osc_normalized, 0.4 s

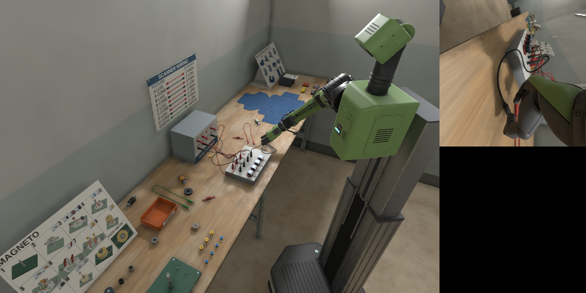R 211 -615 17, 45 -48 -75, 73 69 1, 13, tips 18 27 107, 17 67 108, 6 43 74, -10 40 66. Base. Camera 645 751 1059, -9 -79 -61, -99 12 -1

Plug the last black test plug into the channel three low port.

[0.002, 0.002, -0.053, -0.036, -0.029, -0.019, 0.73, 0.000, 0.000, 0.000, 0.000, 0.000, 0.000, 0.000, 0.000, 0.000, 0.000, 0.000, 0.000, 0.000, 0.000, 0.000]
